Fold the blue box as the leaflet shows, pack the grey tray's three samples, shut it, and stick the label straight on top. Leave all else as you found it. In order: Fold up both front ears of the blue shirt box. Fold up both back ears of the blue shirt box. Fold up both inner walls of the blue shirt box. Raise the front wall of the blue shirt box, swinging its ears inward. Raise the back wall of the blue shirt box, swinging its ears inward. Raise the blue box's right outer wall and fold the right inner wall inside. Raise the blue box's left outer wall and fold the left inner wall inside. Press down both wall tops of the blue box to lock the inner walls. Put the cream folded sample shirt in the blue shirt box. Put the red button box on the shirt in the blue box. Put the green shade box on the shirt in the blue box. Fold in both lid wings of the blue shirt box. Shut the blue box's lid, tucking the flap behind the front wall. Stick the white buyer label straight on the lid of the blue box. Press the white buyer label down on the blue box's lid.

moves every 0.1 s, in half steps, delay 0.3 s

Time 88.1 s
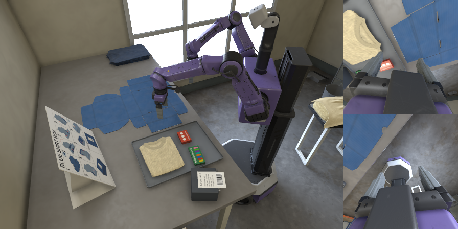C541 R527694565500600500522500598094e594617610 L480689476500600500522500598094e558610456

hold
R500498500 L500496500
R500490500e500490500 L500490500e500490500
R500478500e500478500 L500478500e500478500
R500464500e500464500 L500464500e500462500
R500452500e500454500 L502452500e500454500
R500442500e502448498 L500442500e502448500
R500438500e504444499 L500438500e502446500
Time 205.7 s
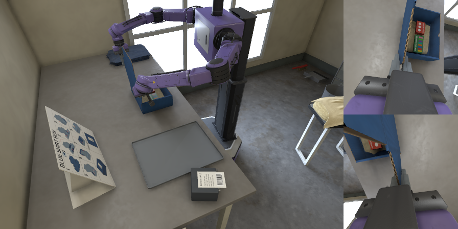C541 R414673582509598482408502461006e471615648 L450675497476575562592498539006e544614449

R512500502500522500500 L511500506500478500500
R523500506500546500500 L520500511498454500500
R536500506500564502500e515482557 L531502519498434502500
R546500505497574504500e520480566 L536502526497426506500
R546500501497574506500e521480560 L536504530497426508500
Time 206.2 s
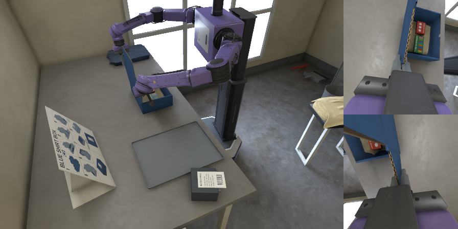C541 R415673582508598481406501467006e471614652 L451675497472575560590498544006e548613448

R545502497497572504500e519480548 L529504533499430508500
R539502494495568503500e516482537 L524504536499434508500
R538504492495566503500e512480524 L520506538501436508500
R538506488493568505500e511480520 L518508539500434510500e479524503
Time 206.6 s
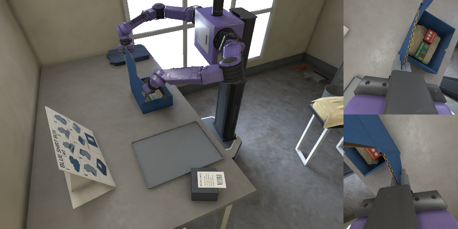C541 R422673583496598478400498508007e475610662 L456675500448575541564502577006e559610445

R541506484493570507500e508478511 L516508539500430512500e457538505
R544508481491576507500e505478505 L513510543501424516500e427548514
R545512475487582508500e501476494 L511514546503416521500e383546534
R545516473482586511500e498478488 L510516550504412527500e353550557
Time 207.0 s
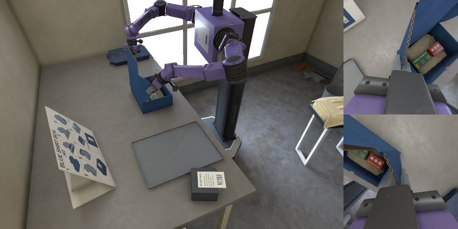C541 R428673582484596478411496546006e477607667 L460675506433572518530504595006e558612445

R545520475477580517500e496484485 L508522550503418533500e350570573
R542524480474568520500e496494487 L509524546500432536500e376590579
R536528490475548526500e498508500 L512530536498452540500
R533530497477530531500 L518532527493472541500
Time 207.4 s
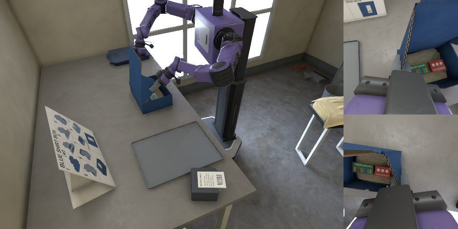C541 R436675578467593481443496582007e477604666 L463677513424563483481504598006e537620452

R528532504482514536500 L521536518487488540500
R525534508486502536500 L522536512484500538500
R520534511490494537500 L521536505480508533500
R514530512495490534500 L520534501481512529500
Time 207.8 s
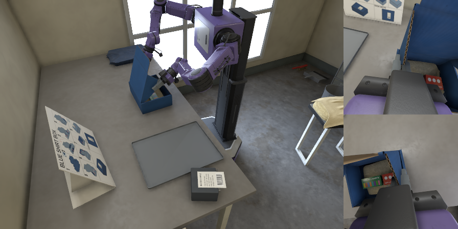C541 R442680577448583479467503594007e477607667 L465682519419544461455498589006e526635463

R509520508496492522500
L506514499492504509500
hold
R500500500502500500500 L500504500
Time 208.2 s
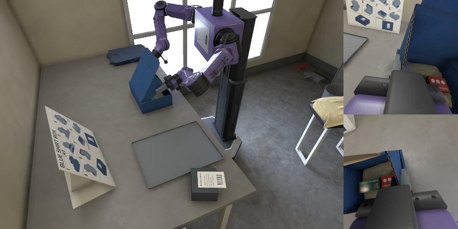C541 R445686579433569472463502593007e478613670 L469687520411523461460498591006e526641465

hold
hold
R508502503500500498540
R517506507502500498540
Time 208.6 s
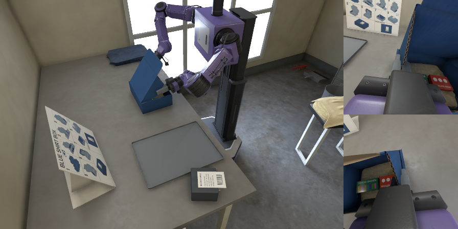C541 R445687579431567471462501593006e478614670 L469688520410521462460499592006e526641465

R542518517506500489540
R556528527509500481520
R543524547507500481500
R507510570506498487500
R456490596516490488500e565476589
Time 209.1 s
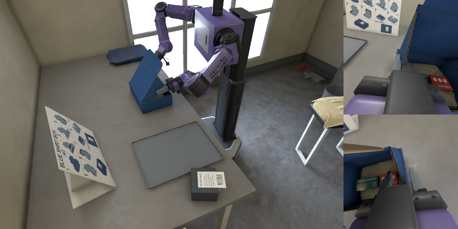C541 R449688580433569472462501593065e479614671 L469688520410521462461499592006e526641466

R418474608529474484500e571462585
R400446581545448485500e549442546
R401422537557426489500e514426500
R414396492562408494500e486418461
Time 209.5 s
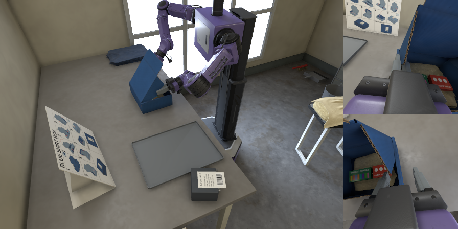C541 R449689593440576475459498591066e488611684 L469688520410521462461499592006e526641466

R432386469563400498500e475422443
R456376456561396502500e477430442
R482372446556394505500e483438445
R507370432552396506500e485442443
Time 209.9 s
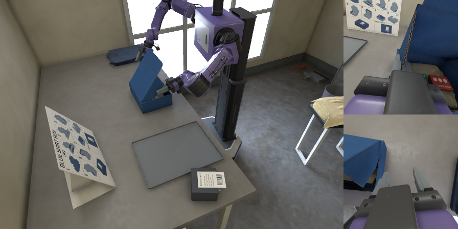C541 R433677599455587480426476563066e489598682 L469688520410521461460499592006e526642466

R530380414545402507500
R558408390533424507500
R584442372521448505500
R602470360512470504500e485446392
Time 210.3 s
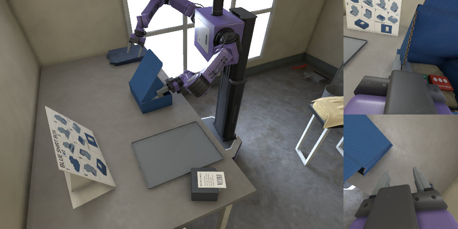C541 R430655590463592484407463500066e486588672 L469688520410521461460499592006e526642466

R607486365508482501500e490454389
R596506410e494472424
R575524464
R554542503
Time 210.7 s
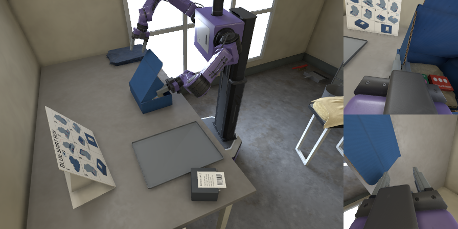C541 R444645569465593485414462467066e483578654 L469688520410521461460499592006e526641466

R538554518
R524566512
R510574504e483526495
R491576494500500502500e478530486
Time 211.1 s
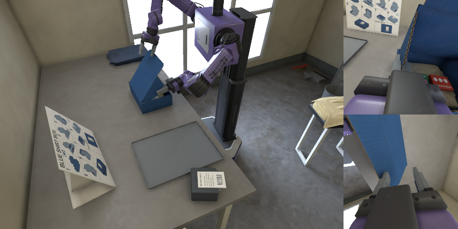C541 R457648561465593486415462464065e484576650 L469689520410521462461499592006e526642466

R475570490497500506500e476534484
R461556488495500507500e479530482
R458544485494502509500e481530483
R467528489e488520486
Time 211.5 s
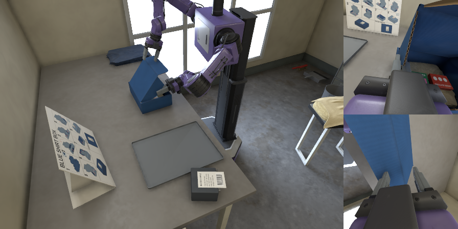C541 R459659562466593486415463463066e481580649 L469689520410521461460499592006e526642466

R479518493497502506500
R490508496
hold
hold
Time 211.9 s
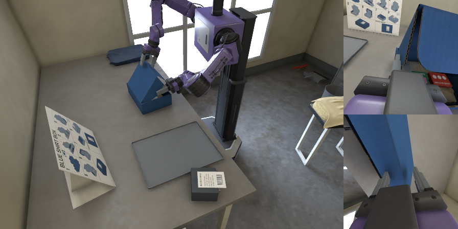C541 R453665560462591484416459464066e478584646 L469689520411521461460500591006e526642466

R488516496497500508460
R481526493496500512460
R481526495496500512460
R488522498497502506490
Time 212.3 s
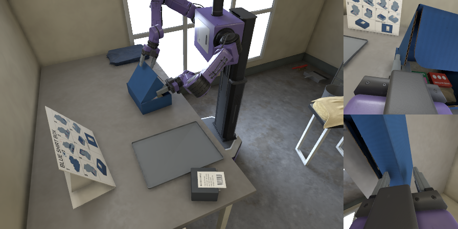C541 R453666560462591484416458464066e478584646 L469689520411522461460500591006e526642466

R496520501498502500490
hold
hold
hold
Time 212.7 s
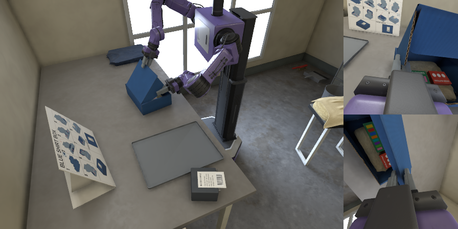C541 R451668559456588482419452465027e478585645 L469689520411521460459501591007e526642466

R500514502501502496492
hold
R500514502
hold
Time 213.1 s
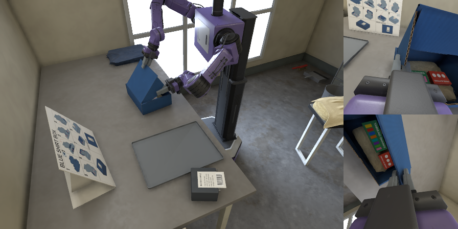C541 R450668559455588481420452465015e478585645 L469689520411520460459501591007e526643466

hold
R509516508510492473540 L507500507502502498523
R518516513520482455540e487528504 L516504511505502497500
R518514511520482455540 L541516521508504487500
R509504506510488473520 L562528518512502478500
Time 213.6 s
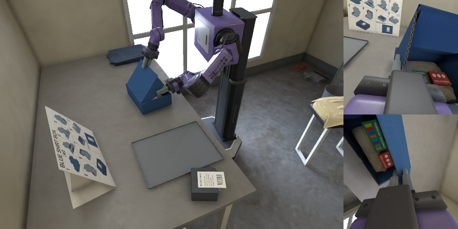C541 R450668559456588482420452465014e478585645 L469689520411520460459501591007e526643466

L572524479511498471500
R502500500 L569512424510490465500
R502500500500500500497 L543498373503470454500
L520490351499456441500
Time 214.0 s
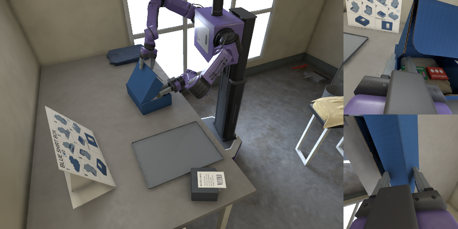C541 R453670560477597488415474454067e476588645 L476691523412529462460500592030e529645465

R502506502 L495482368510470439500
R505512505 L481476394525496443500
R511524508 L471470418542518454500
R519536509500500500500 L465462426547526461500
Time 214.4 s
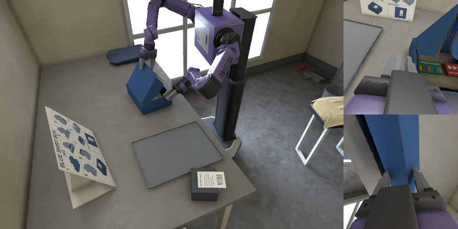C541 R453669560477597488415474454064e476588645 L483691503430551450447510584030e541632453

R520550511498500502500 L447442414536522476500
R520560511497500506500 L433426402524516490500
R516566511494500509500e491522503 L442438422511508498500
R513568510494500513500e490526498
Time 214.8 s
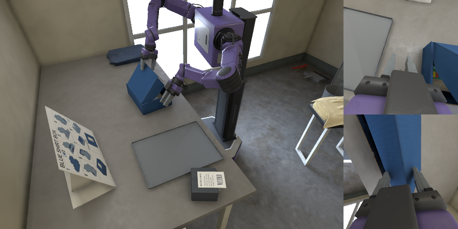C541 R455673561477596488415473454064e476589646 L479686488446578469456505590030e564619444

R511562508492500513500e490528498 L488490486
R511556508494500511500e490526496
R511546506
R515540508500500500500
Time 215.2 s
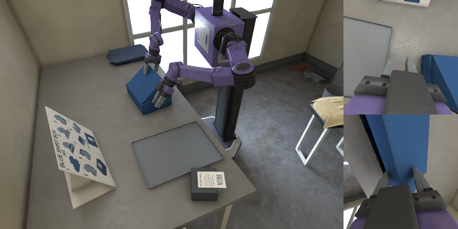C541 R458683563471594484417467455065e475593646 L471677477446581478460499592030e569617444

R516530511511500480500
R520524513523500461500
R518522511526500452500
R515526507523500455500e489532470
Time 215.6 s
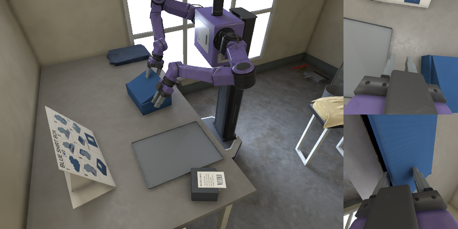C541 R460690564468593482418463455065e474595645 L470677476446581477460499592030e569617444

R510530504518500464503
R506530501512500476500
R502526500506500487500
R500522500503500494500
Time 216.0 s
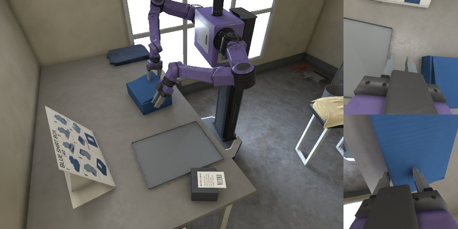C541 R463694566491600496413490452064e472599641 L470677476446581477460499592030e569617444

R500514500
R500506500
R500490500 L500500500
R495470503
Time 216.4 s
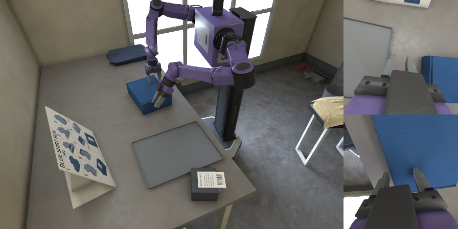C541 R463698566500600500412500452067e471602638 L470677476446581477460499592030e569617444

R467432517
R432404534e512466549
R389406549e511478555
R364432563e506500548
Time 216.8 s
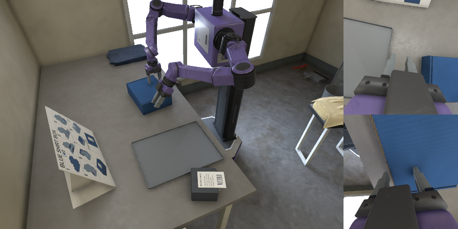C541 R463696566500600500412500452067e472600640 L470677476446581477460499592030e569617444

R362462589e505514554
R376480616e509518566
R396490641e515520581
R414492646e519518580
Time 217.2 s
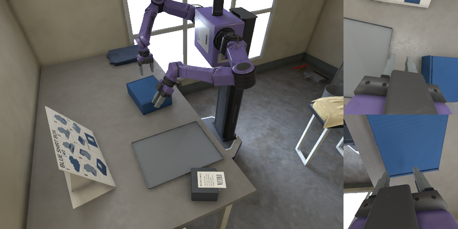C541 R445682574500600500412500452067e473598649 L471677476446581477460499592030e569617444

R442496608
hold
hold
hold
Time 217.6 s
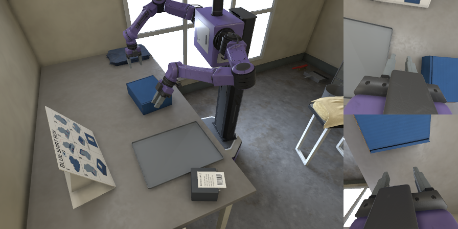C541 R427680597500600499412500452067e476601662 L470677476446581477460499592030e569617444

hold
hold
R500500502
L500500502
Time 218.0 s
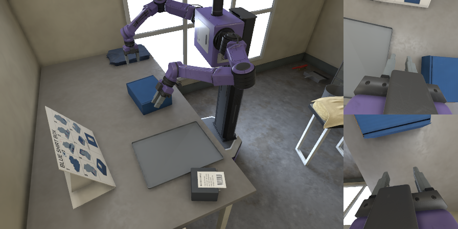C541 R425680600500600500412500452067e477601663 L470677476446581477460499592030e569617444

hold
hold
L500500502
hold
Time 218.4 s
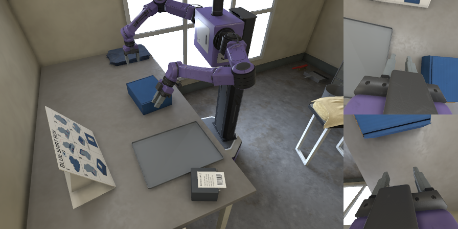C541 R425680601500600500412500452067e477601663 L470677476446581477460500592030e569617444

hold
hold
L500500498
L499502494504496503500
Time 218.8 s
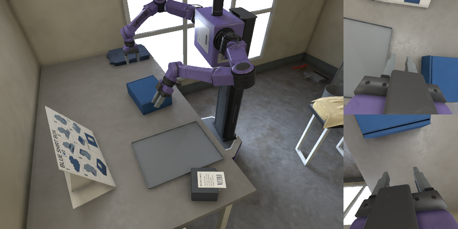C541 R425680601500600500412500452067e477601663 L470677477446581477460500592030e569617444

L498508486510492504500
L496516475519484507500
L494524461526478512500
L493528444534470516500
L496532424539464521500
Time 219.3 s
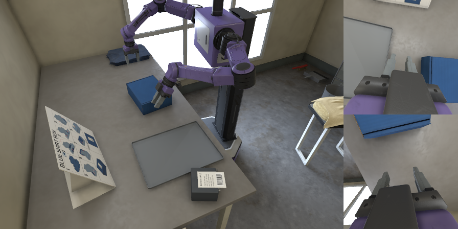C541 R425680601500600500412500452067e476601663 L470678475446581478458496591030e570617444

L501530407543460525500
L508528386546456532500
L521526368545452536500e577502511
Re502496500 L539520346542450539500e582492517
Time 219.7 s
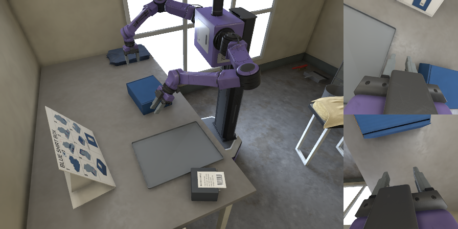C541 R425680601500600500412500452067e477601663 L469683466442580484444475579030e578619444

L562514330538448541500e584484520
L591506314534448542500e587478528
L621498305529450543500e584472532
L651488306524452542500
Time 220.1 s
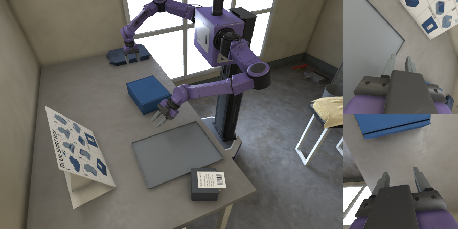C541 R425680601500600500412500452067e476601662 L473687443430570486434445551030e591618447

L680478312518458539500e578456541
L700462330513462534500e574446546
L710446352509468530500e563442547
L708432378506474525500e555442547
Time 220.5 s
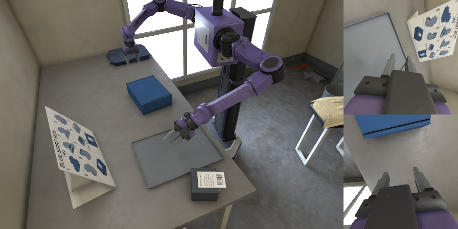C541 R425680601500600500412500452067e476600662 L494687411421555474440423521030e606612453

L696420402505480521500e543440546
L680418426503484517500e536448542
L657418446502488512500
L629424464502492511500
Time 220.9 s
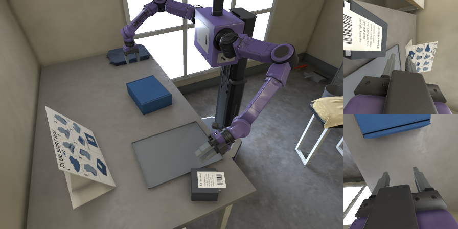C541 R425680601500600500412500452067e476600662 L529678386418543462451413507030e615602461

L599436478501494508500
L569452487
L540470492
L519486497
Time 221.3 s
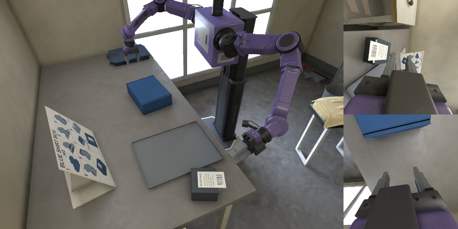C541 R425680601500600500412500452067e476601662 L555665377418537457458409502030e619594467

hold
hold
hold
hold
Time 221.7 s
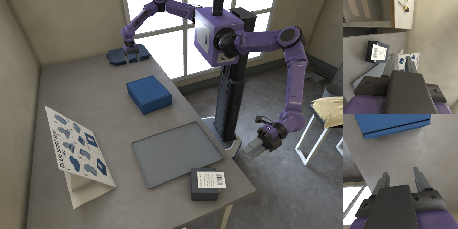C541 R425680601500600500412500452067e477601662 L562660376418536456459409502030e620592468

hold
L500500498
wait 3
L496558499e482522473
L494618499502502502500e466556448
